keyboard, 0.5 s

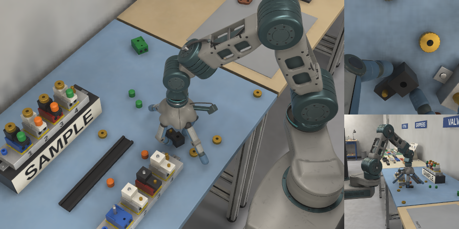R 10 1120 849, 0 100 0, -79 0 -62, 40, tips 0 -29 158, 124 0 138, 0 29 158, -124 0 138. Base. Camera 1149, 0 77 64, 100 0 0

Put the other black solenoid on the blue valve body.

> x29 thumb 0 11 -1 middle 0 -11 -2
